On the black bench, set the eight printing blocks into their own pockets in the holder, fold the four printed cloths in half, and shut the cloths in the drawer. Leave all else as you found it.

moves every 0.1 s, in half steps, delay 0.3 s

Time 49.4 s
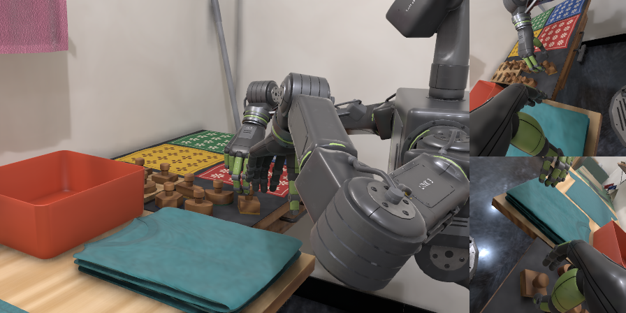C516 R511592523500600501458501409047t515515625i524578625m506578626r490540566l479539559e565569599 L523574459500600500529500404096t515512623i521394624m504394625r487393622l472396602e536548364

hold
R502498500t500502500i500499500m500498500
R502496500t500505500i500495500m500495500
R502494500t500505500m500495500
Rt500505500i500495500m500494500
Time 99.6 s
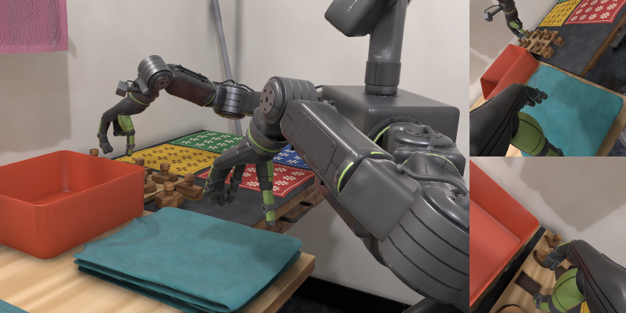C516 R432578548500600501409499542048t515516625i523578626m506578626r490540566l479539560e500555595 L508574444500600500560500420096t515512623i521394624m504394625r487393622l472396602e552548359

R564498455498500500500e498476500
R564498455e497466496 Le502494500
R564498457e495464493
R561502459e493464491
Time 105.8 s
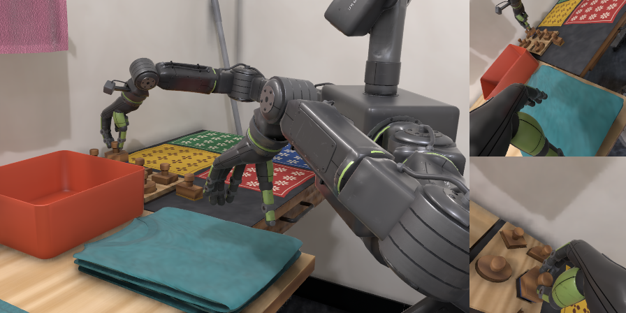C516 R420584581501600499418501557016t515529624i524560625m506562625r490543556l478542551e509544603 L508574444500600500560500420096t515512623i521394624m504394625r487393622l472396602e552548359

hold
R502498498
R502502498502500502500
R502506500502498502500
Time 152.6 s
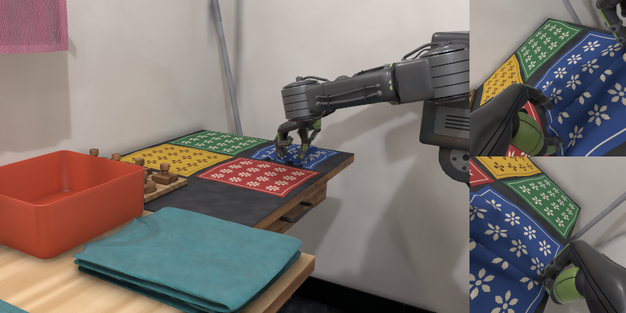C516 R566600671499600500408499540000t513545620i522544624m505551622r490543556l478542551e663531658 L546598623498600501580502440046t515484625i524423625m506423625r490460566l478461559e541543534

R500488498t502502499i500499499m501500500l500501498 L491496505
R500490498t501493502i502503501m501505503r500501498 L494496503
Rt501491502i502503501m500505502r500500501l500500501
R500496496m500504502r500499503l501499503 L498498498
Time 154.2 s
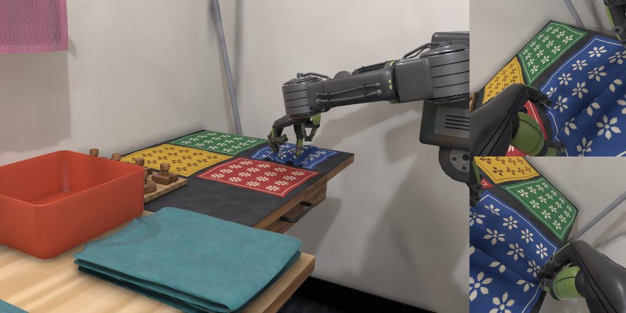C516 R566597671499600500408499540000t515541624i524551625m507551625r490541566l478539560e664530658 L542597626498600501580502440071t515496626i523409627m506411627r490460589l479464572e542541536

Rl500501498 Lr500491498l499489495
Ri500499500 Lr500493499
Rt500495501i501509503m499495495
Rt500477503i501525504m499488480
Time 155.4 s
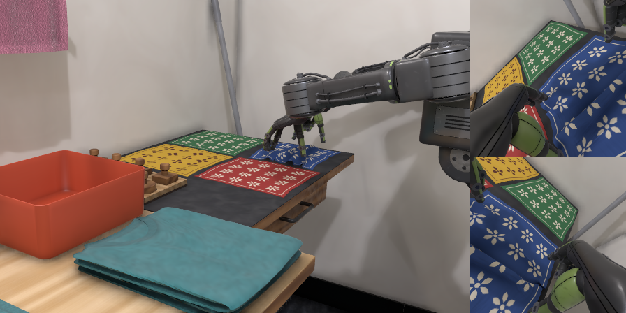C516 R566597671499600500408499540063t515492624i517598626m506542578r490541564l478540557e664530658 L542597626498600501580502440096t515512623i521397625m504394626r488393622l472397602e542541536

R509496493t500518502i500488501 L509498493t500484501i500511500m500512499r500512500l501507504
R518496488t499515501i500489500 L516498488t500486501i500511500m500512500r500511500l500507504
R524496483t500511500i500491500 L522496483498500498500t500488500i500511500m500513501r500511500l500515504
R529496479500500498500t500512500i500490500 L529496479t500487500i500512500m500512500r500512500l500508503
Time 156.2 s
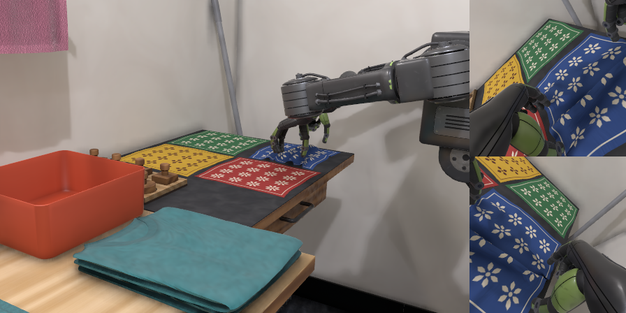C516 R571597668500600500408500540039t515510625i515585626m506544575r490541566l479539560e669530658 L547596623499600500580501440060t515490625i521415626m504414626r488412622l472413609e541542535

R533498478500500498500t500499500i500499500 L531496479500500498500t499500500m500502500e500510496
R533496478t500506499i500493499m500500499r500500499 L531496478t500493499i500504499m500503499
R533496478t500502500i500499500m501500500r500499500 L531498478498500498500t500501500i500501500m500502500
R533496478498500498500 L531498479t500501500i500499500
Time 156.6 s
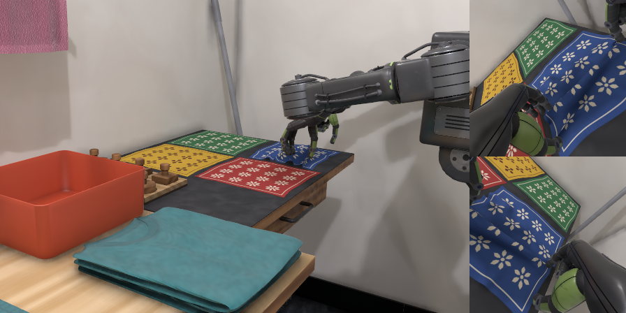C516 R578596664500600499408501540031t515515625i515578626m506544575r490541566l479539560e675529658 L554596619500600500579500439047t515484625i521422626m504421625r488421622l472419609e540542534

R533496478t500499500 L533498480498500498500
R533498480 L531498479
R533502480500500498500m499500500r500501500 L529502479498500498500
R529506479 L524510483
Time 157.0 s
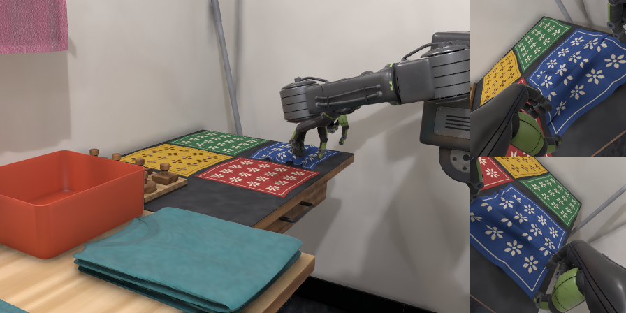C516 R586596659502600499408502540028t515517625i515576626m507544574r490540566l479539560e682529657 L561596615501600499579499439044t515482624i521424625m504423625r488422622l472420609e540544533

R518514484 L516516488
R511520491 L509518493
R505520495e496496502 L504518497
R502512498e496496502 L500512496
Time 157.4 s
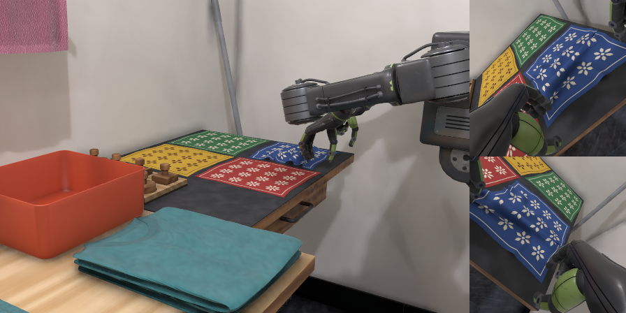C516 R593597655503600499408503540029t515517624i515577626m506544574r490540566l479539560e688528655 L567597611503600498579497439045t515483624i521423625m504423625r488422622l472420609e541545533

L500504496
hold
hold
hold
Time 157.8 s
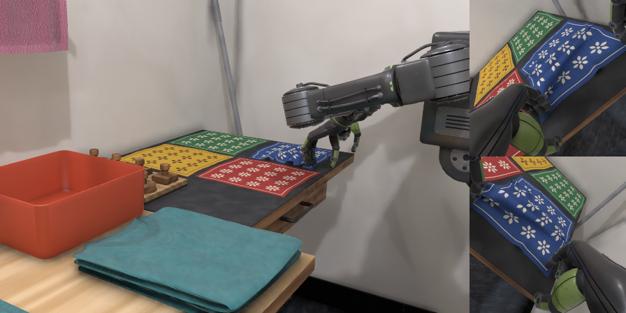C516 R594601655503600499408503540029t515517624i515577626m506544574r490540566l479539560e688528656 L568601610503600498579497439045t515483624i521423625m504423625r488422622l472420609e542547533

R500500498 L500500498
R500504498 L500504498
R500506498 L500506498
R500506498 L500506498
R500506498 L500506498
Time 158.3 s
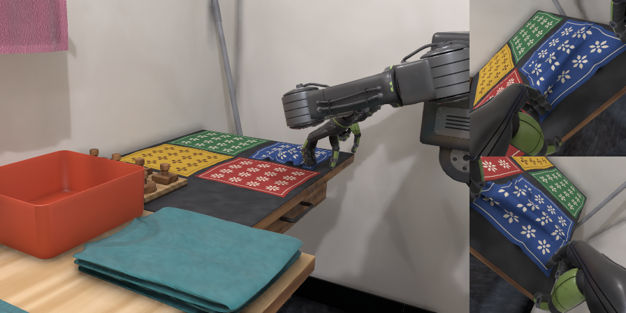C516 R594602655503600499408503540029t515517624i515577626m506544574r490540566l479539560e688528655 L568602610503600498579497439045t515483624i521423625m504423625r488422622l472420609e542547533

R500506496 L500506498
hold
hold
L502504496m500498501
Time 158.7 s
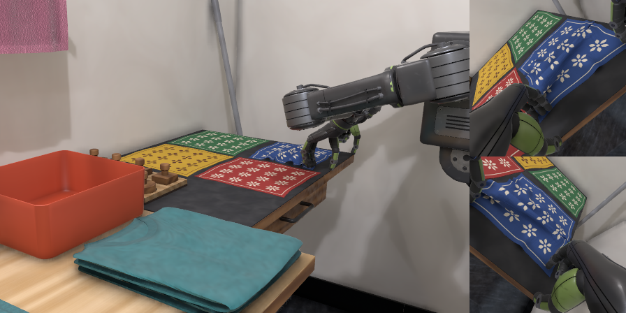C516 R594603655502600499408502540028t515517624i515576626m506544574r490540566l479539560e688529656 L568603610502600499579498439045t515483624i521423625m504424625r488422622l472420609e542548533

R504502497i500501499 L505502495
R507502495i500502499 L507502493
R509502493 L511502491m499499501
R511502491 L513502490i501500500
R513502490i501498501 L516502488m500502500
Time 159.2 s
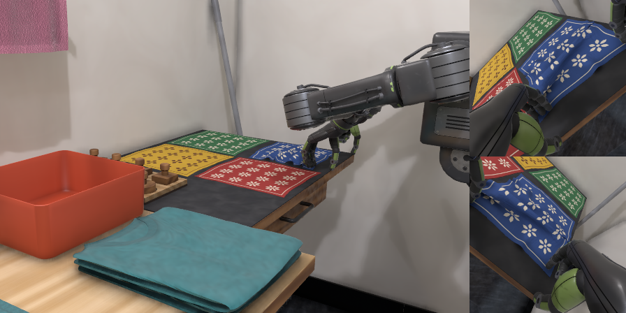C516 R594603655502600499408502540029t515517624i515577625m506544574r490540566l479539560e688529655 L568603610502600499579498439045t515483624i521422625m504423625r488422622l472420609e542548533

R516500488i501496501 L518504486m500504499
R518502488i501494501 L520504486i500501500m501506499
R516502488i501493500 L520502486i499501500
R516502488i501492500 L518502486m501506500
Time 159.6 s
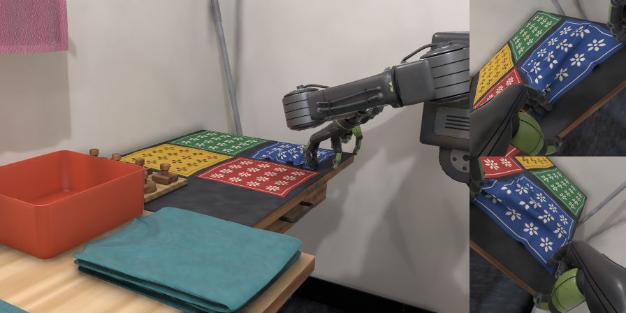C516 R596603654502600499408502540031t515517624i514582625m506544574r490540566l479539560e689529655 L570603609502600499579498439048t515483624i522422625m503418626r488422622l472420609e542548533

R515502490i501491499 L516502488
R515502490 L518502488m500505500
R516502488i501493499 L518502488
R515502490i500495500 L518502488
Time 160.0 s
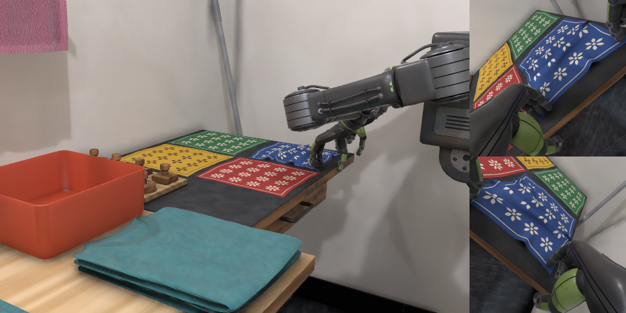C516 R598603652502600499408502540030t515517624i515580626m506544574r490540566l479539560e692528654 L574603607502600499579498439046t515483624i521423625m504421625r488422622l472420609e543549533

R515502490 L516502488m500504499
R513502491 L513502490
R509502493 L511502491
hold
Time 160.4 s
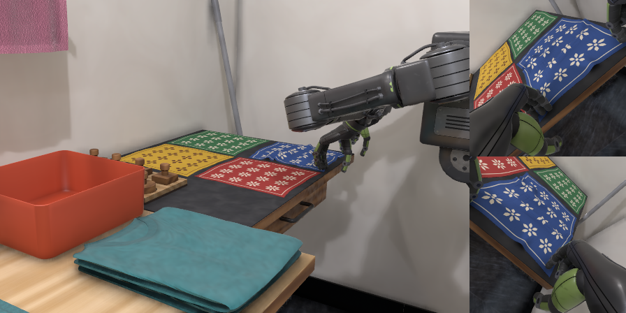C516 R601603650502600499408502540028t515517624i516576625m506544574r490540566l479539560e694528653 L577603605502600499579498439045t515483624i521423625m504423626r488422622l472420609e543549534

Ri500496500 Lm500502500
L502500496
hold
Ri501496499
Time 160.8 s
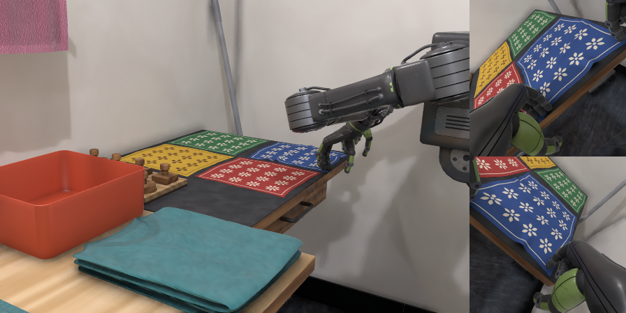C516 R602603650502600499408502540028t515517624i515577626m506544574r490540566l479539560e695528653 L578603604502600499579498439045t515483624i521423625m504424625r488422622l472420609e544550534

Lm500501500
R504498497t500492500i501504500 L502496496t500508500i500492500m500493500r500493500l500493500
R502488496i500507500 L500486498m500492500
R498478500t500494500i500507500 L496476502m500491500
R487470505i500505500 L485470506m500497500
R476472511i500502500 L474474513502500502500
R466484518 L463486520
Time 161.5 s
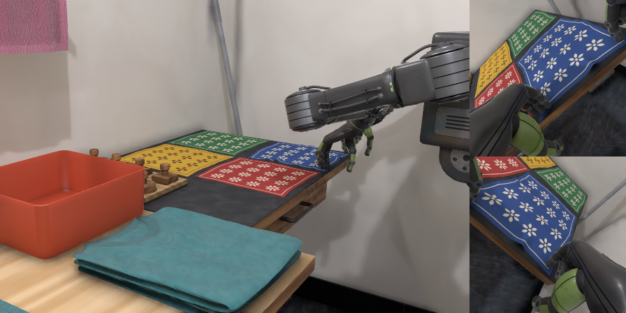C516 R603602650503600499408503540037t515510624i515581625m506544574r490540566l479539560e696528653 L578601604502600498579497439058t515490624i521416625m504417625r488416622l472414609e543549534

R461494524500500502500 L459494523
R459496523 L457498525
R459496523502500502500 L455498525
R459498523 L457498523502500502500
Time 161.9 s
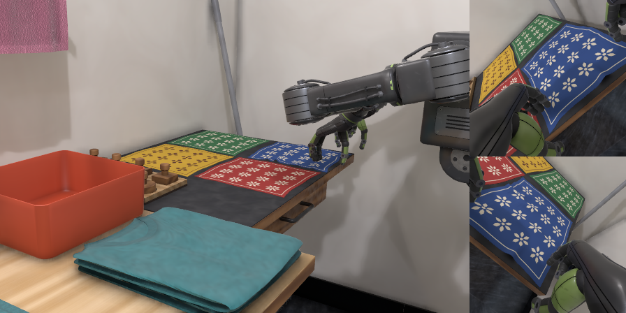C516 R597598653503600498408503540040t515509624i515584625m506544574r490540566l479539560e693527654 L572597608502600499579498439061t515491624i521415625m504415625r488416622l472413609e542545534

R459498525 L457498523
R459498523 L459498523e502500502
R459496523502500502500 L457498525
R459496523 L457498525
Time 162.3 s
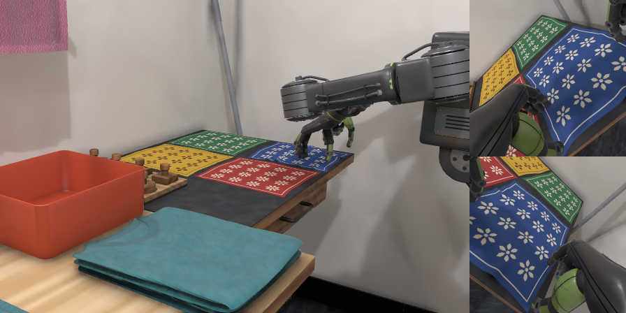C516 R588598659502600499408502540040t515509624i515584625m506544574r490540566l479539560e685529656 L562597614501600499579499439061t515491624i521415625m504415625r488415622l472413609e541543533

R461498524e461498505 L459496525502500502500
R461498524 L459496525
R463500522502500502500 L459500521
R470508517 L468508516502500500500
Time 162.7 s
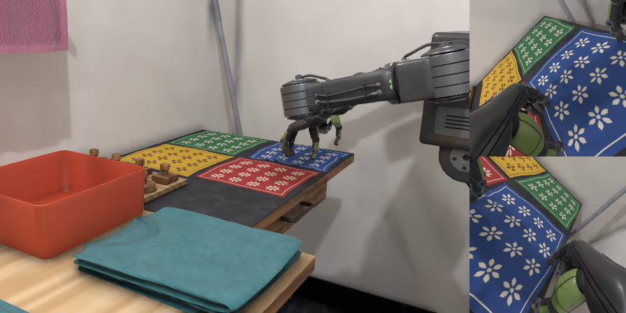C516 R578598664501600499408501540040t515509624i515584625m506544574r490540566l479539560e676530658 L552597620501600499579499439061t515491624i521415625m504415625r488415622l472413609e541542534

R479514510 L478514512
R491516505 L491518505
R498514500 L498516500
hold
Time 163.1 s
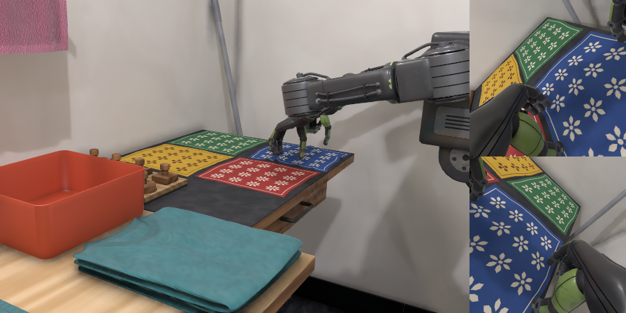C516 R571599669500600499408500539040t515509624i515584625m506544574r490540566l479539560e668530658 L544599624500600500579500439061t515491624i521415625m504415625r488415622l472413609e541541535

hold
hold
R502500498 L500500496
R502506498 L500506498
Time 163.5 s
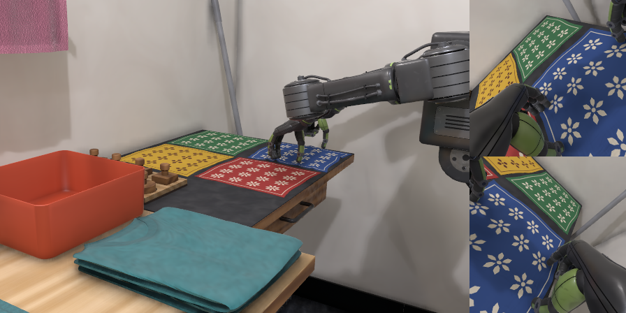C516 R570602670500600500408500539040t515509624i515584625m506544574r490540566l479539560e666532658 L544602625500600500579500439061t515491624i521415625m504415625r488415622l472413609e542543536

R502512498 L500512498
R500514496 L500514498
R500516496 L500514496
R502514498 L500514496500500500500m500500501
R502512498 L500512498t501499500
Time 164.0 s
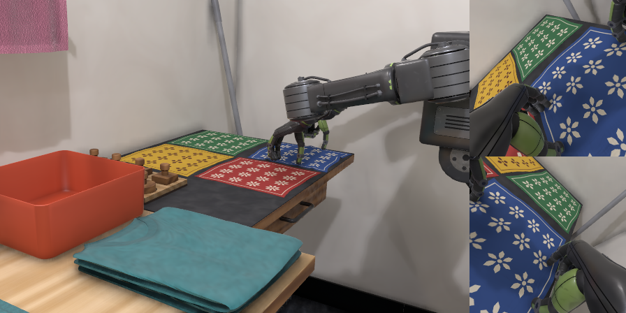C516 R570603670500600500408500540040t515508624i515584625m506544574r490540566l479539560e666533658 L543603625500600500579500439061t515491624i521415625m504416625r488415622l472413609e543544536

Ri500501500
R502510498 L500510496
Rt502502501 Li501500500
R502508498 L500508496m501499501
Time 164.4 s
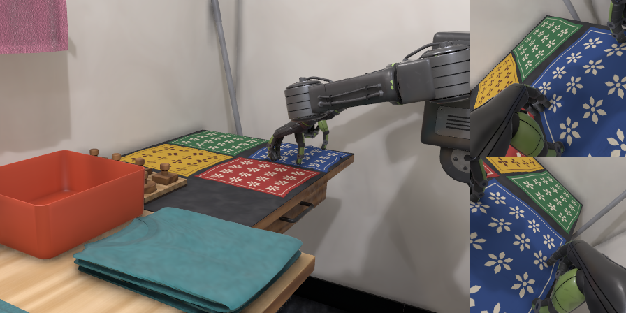C516 R570603670500600500408500540040t514508624i515584625m506544574r490540566l479539560e665533658 L543603625499600501579501439061t514492624i521415625m504416625r488415622l472413609e543544536

Lt501498500
hold
R502508498t502502500i499501501 Lt501497500i499500500
Rt503502500
Rt502501500i500497500
R502508498t502507500i501491499m500500498r500500498l500500499 Lm500498501
Rt502515499i502483498m500500497r500500497l500500497 Lt501497501m500498502
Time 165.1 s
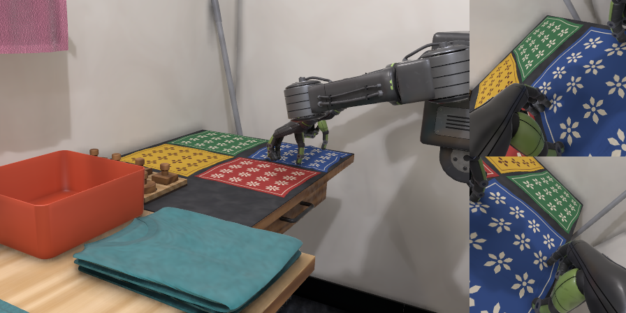C516 R570603670500600499408501539040t514509625i515584625m506544574r490540566l479539560e666533658 L543603625499600501579501439061t515492624i521416625m504416625r488415622l472413609e543544536

Rt502520498i502481497m500500497r500500497
Rt502518498i501487498m500500497r500500497l501500497
Rt501515499i499497500m500500497r500500497 Lt501497500m500498501
Rt501511499m501500497r500500497l501501498
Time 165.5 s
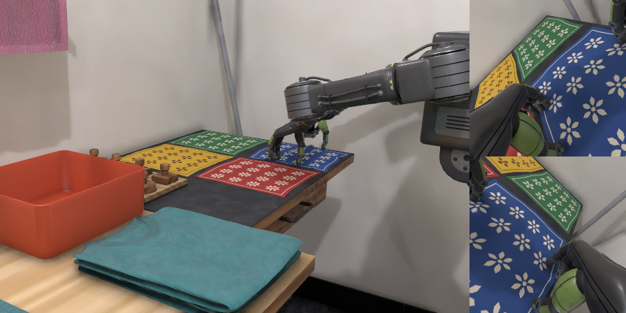C516 R570603670500600500408500539036t514509624i516577625m506544573r490540564l479539558e666533658 L543603625499600501579501439061t515492624i521415625m504416625r488415622l472413609e543544536

Rt501509499i499503501m501500497r500500497l500500498
Ri500501500m500500497r500501498l500501498 Lt500495499i500505500m500505500r500505500l500505500
Rt501514499i500497500m500500497r500501498 Lt500489500i500512500m500512500r500512500l500512500
R496506502500500500500i500496500l500501499 Lt500488500i500512500r500512500l500512500
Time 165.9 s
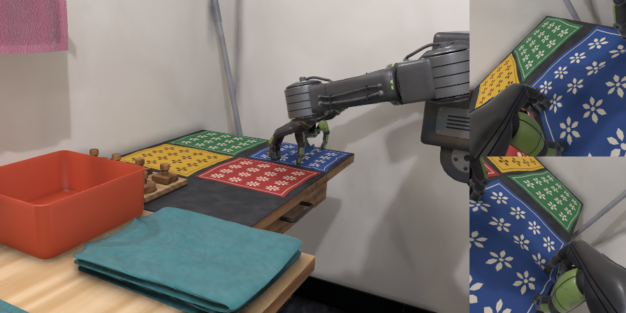C516 R571603669501600499408501540025t514514624i516566624m506544569r490540561l479539555e666533658 L544603625499600501579502439060t515491625i521416625m504415626r488415622l472413609e543544536

Rt501515499m500501498r500501498l500501498 Lt500489500i500512500m500500499r500512500l500511500
R498506500t501514498i500496499m500501498 Lt500489500i500505500r500506500l500505500
Rt501514498i500496499 Lt500501499i500504500r500504500l500504500
Ri501496499r499501499l500501499 Lt501497499m500505500r500499500l501500500
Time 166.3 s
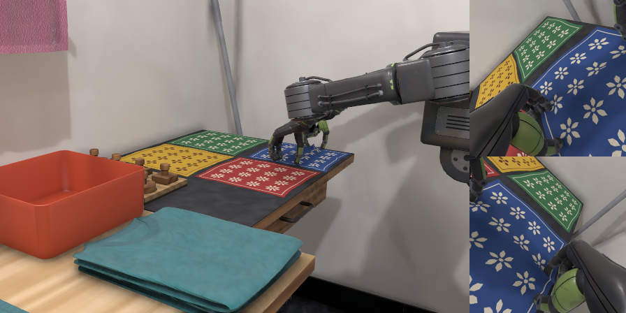C516 R570603669501600499408501540023t514517624i516565624m507544565r490541558l479541553e665533658 L543603625498600501579502439047t515484625i521426625m504418626r488426622l472424609e543544536

Rt502512498 L498508498t501492498i500504499m500507500r500500499
Rt501512498 Lt501490499i500504499m500507500
R498506500i500498500r500501499
Rt501512498 L502508496t500495500i500503500m500506500r500501500l500501500
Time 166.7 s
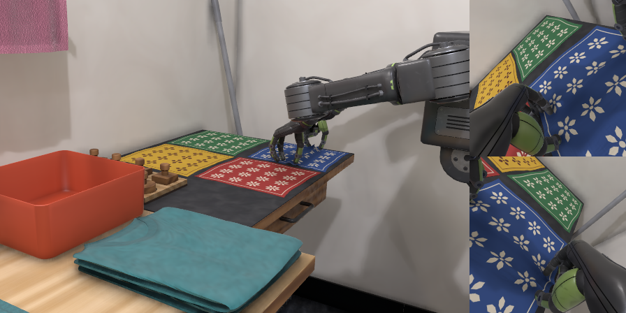C516 R570603669501600499408502540017t514521624i516560623m507545563r490542557l478542551e665533658 L544603625499600501579501439041t514481624i521432625m504418625r488432622l472430609e543544536

L503510494t500496500i500503500m500507500r500502501l500502500
Rt501512498i500498499 Lt500497499l500503500
Rt501512498 Lt500496499i500503500m500508500r500503500l500503500
Lm500509499
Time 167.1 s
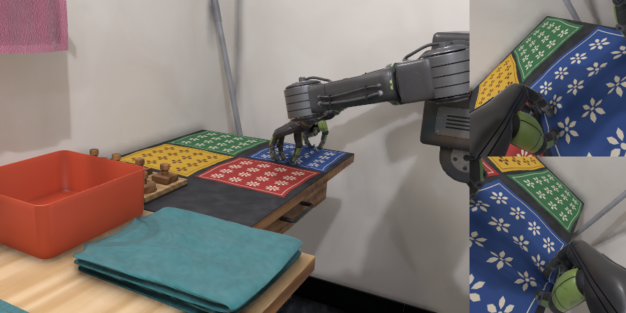C516 R570603669501600499408502540015t514522624i517558623m507545563r490543556l478542551e665533658 L543603626498600501579502439028t515472623i521436624m504420625r488432621l473430609e543544536

Ri500499500 Ll500502500
Lt500498499i500501499m500509499r500501500
R498504500 Lt500498500r500501500
L505512495i500501500l500501500
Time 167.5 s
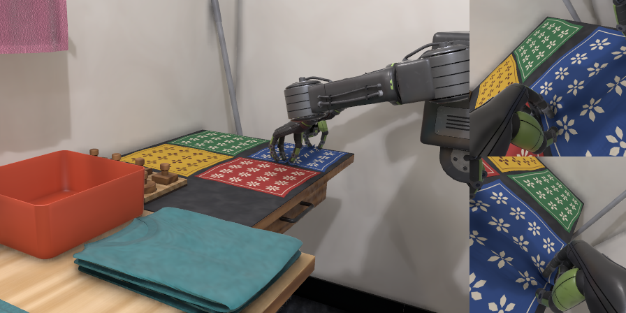C516 R570603669501600499408502540012t514524624i517557623m507545563r490543556l478542551e665533658 L543603626498600501579502439022t516468623i521440625m504421625r488435621l473433609e543544536

Rt501508499i500501501
Rt501505499i499503501r500500501l500499501 L505510493m500508500r500501500l500501500
Rt501504500i499503501m500500502r500499502l501499502 Lt500499500i500501500l500501500
Rt501503500i499503501m500500503r500499503l501499503 Lr500501500
Rm500499504r500499503l501499503 Lt500499500i500501500m500509499r500501500l500501500
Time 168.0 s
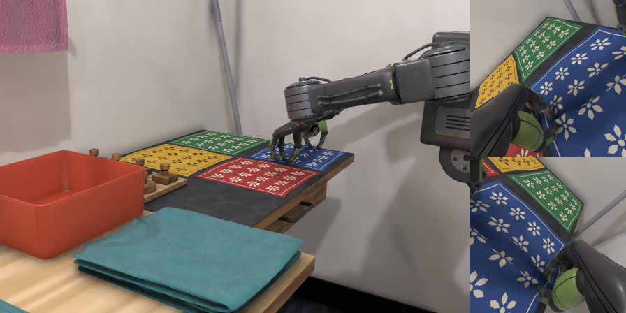C516 R570603669501600499408502540009t515527624i517558623m507545563r490543556l478542551e665533658 L543603626498600502579503439019t516466623i520441624m504422625r488436621l473435609e543544536

R500506498t501503500i500502501m500499504r500499503l500499503 Lt500499500i500501500r500501500
Ri500501500m500500504r500499503l500499503 Lr500501500l500501500
Rt501508499i501496499m500500502l500500501 Lt500501500r500501500
Rt501511498i501493498m500501498r500501498l500501498 Lt500502500i500499500l500501500
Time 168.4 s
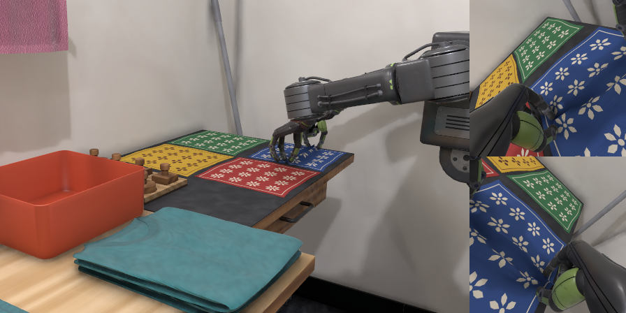C516 R570603670501600499408501540011t515526624i516561624m507544566r490542559l479541554e665533658 L543603626498600502579503439018t516465623i520442624m504422625r488438621l472436609e543544536

Rm500500497r500500497l501501498 Lt499504501
Rt501511498i500496499m500500497r500500497l501501498 Li500498501
Rm500500497r500501497l500501498 Lt500500501i501500500
R498506500t501511498i500498500 Lt500498500i500501500
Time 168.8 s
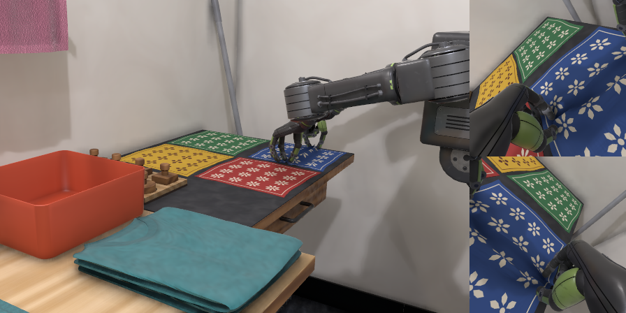C516 R570603669501600499408501540008t514527624i517556623m507544568r490542560l478541554e666533658 L543603626498600502579503439019t516466623i520442624m504423625r488439621l472437609e543544536

Rm500501498l500500498 Lt500499500i500501500
Rt501512498i500498500r499501499 Lt500501500i500499500r500501500
R498504500t501512497l500500499 Lt500502500m500507500l500501500
Rt501513497i500498499m500500499 Lt500503500
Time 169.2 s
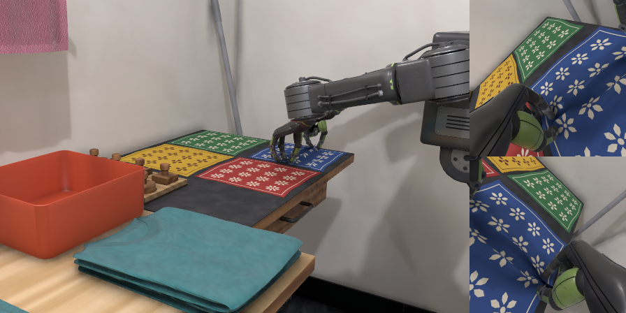C516 R570603669501600499408502540006t514528624i517553623m507544564r490542557l478542552e666533658 L543603625498600502579503439019t515467624i521442625m504423625r488439621l472437609e543544536

R498506500i500498499r500500499
Lt500503501i500499501
Ri500499500 Lt500501500i500500501
L505512495t500499500i500501500
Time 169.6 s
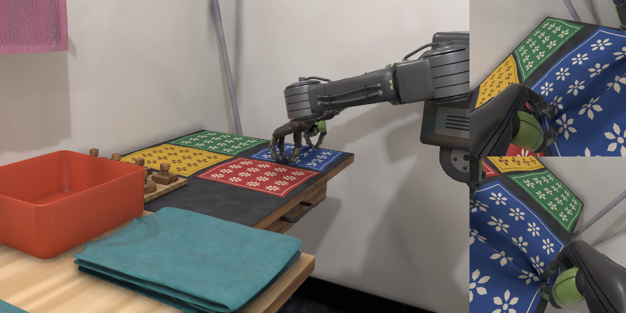C516 R570603669501600499408501540000t515533624i517551622m507545563r489543556l478542551e666533658 L543603626498600502579503439021t515469623i521441625m504424625r488440621l472438609e543544536

hold
Rt501508498i500498500 Lt500501500
Li500499500
Rt501509498
Rt502511498i501497499
Rt502516495i501492496
Rt502517494i501491496 L505510493t500499500
R498504500i502491496
L505508495i500501500
R500502500t502516495 L505506495
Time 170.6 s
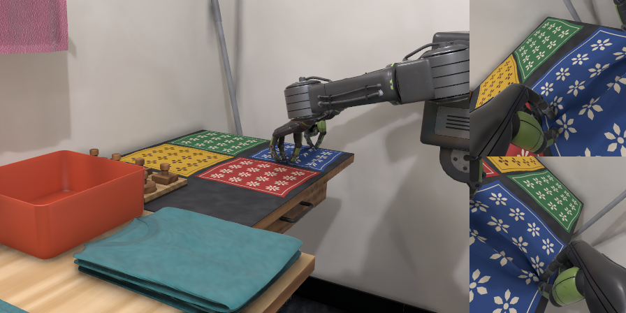C516 R570603669501600499408501540000t515535624i517550623m507545562r490543556l478542551e666533658 L543603626498600502579503439023t515470624i521440625m504424626r488440621l472438609e543544536

R500500498 Lt500501500i500499500
R498498498 L505502495i500499500
R498494498 L505498493t500502500
R500490498i501490496 L505494495
R500486498 L502488496
R500484498t502515495 L500482498t500501501
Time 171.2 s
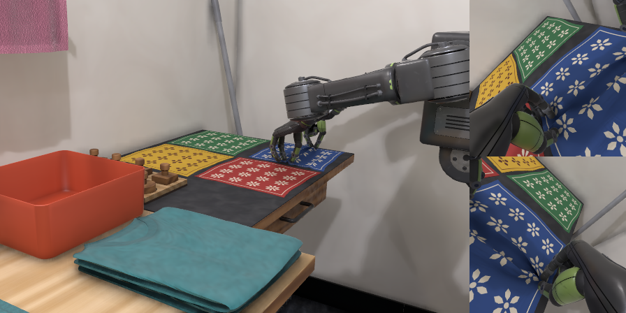C516 R570603670501600499408501540000t515536624i518550623m507545563r490543556l478542551e666533658 L543603625499600501579502439022t515470624i521440625m504427626r488440621l472438609e543544536

R500482498t502516495 L500480496
R500484498 L500480496t500501501i500493501m500503500r500493500l500493500
R500484496t502516494 L500480498t500501500
Rt502516494i502489495 Li500495500l500494500
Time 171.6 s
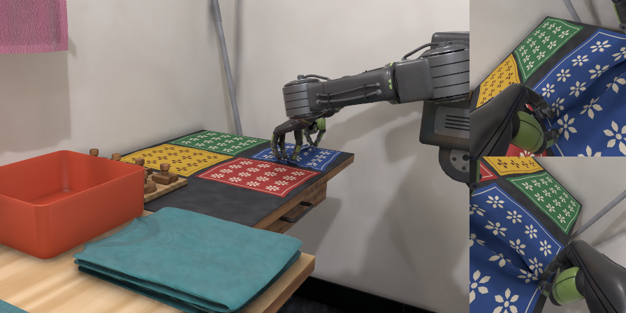C516 R570601670501600499408501540000t515536624i518550623m507545562r490543556l478542551e666532658 L543601625499600500579501439022t515472624i521440625m504430625r488440621l472438609e542543536

R500494498
hold
L500498498
hold
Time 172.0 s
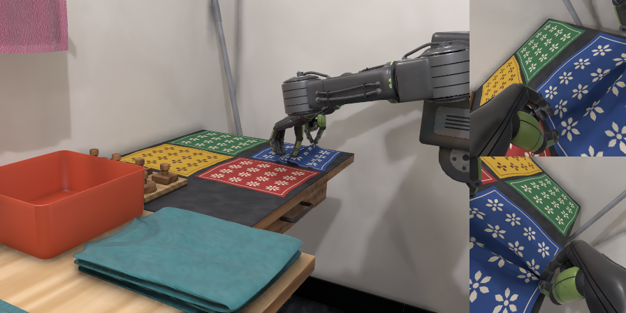C516 R570599670501600499408501540000t515537624i519550623m507545562r490543556l478542551e667531658 L543598625499600500579501439024t515473624i521434625m504433625r488433621l472431609e541541536

Lt500502501i500497501m500501499
Lt500510502i499487503m500510492r500506497l501502499
Lt500524502i497473502m501521475r501519484l504515494
Lt500529499i495471498m502521460r502527464l507529477
Lt500527497i495476495m502511462r502520456l506527459
Lt500517496m501500478r501507465l502513461
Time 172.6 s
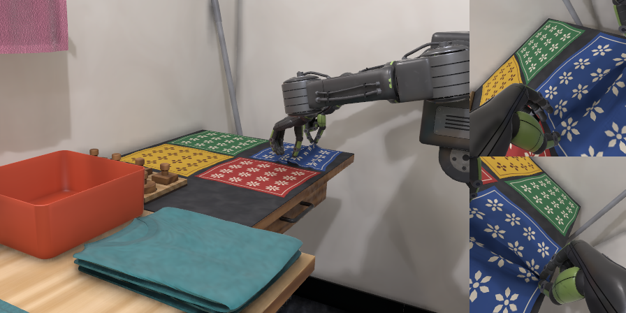C516 R570599670501600499408501540000t515537624i520550623m507545562r490543556l478542551e667531658 L543598625500600500579501439032t515480626i520424628m504441620r488437619l473433609e541541536

Lt500509498m500500490l500500479
Lm500500496r500498494l500497492
Lr500499497l500499497
hold
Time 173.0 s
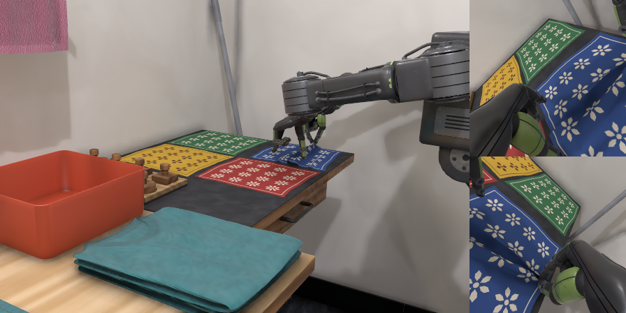C516 R570599670501600499408501540000t515537624i520550623m507545562r490543556l478542551e667531658 L543598625499600500579501439068t515510623i515399625m506456577r490461570l479462565e541541536

Lt500492501i500508500l500501498
Lt500488501i500512500
L500500496t500485501i500512500
L500502496t500487500i500504500
L502504496t500494500i500506500
